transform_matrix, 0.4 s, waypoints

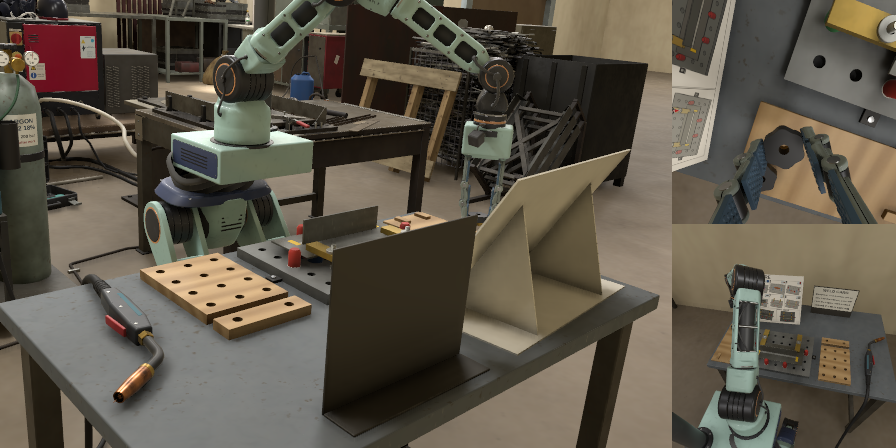R 559 229 94, 1 1 -100, -82 -57 -1, 40. Base. Camera 1360 -931 488, -69 65 -31, 67 74 7
matrix: 0.567 -0.823 0.007 0.559 -0.823 -0.567 0.006 0.229 -0.001 -0.009 -1.000 0.094; gripper: 0.040
base: 0.000 0.000 0.000

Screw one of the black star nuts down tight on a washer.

matrix: 0.966 -0.260 0.000 0.528 -0.260 -0.966 0.001 0.159 -0.001 -0.001 -1.000 0.124; gripper: 0.030
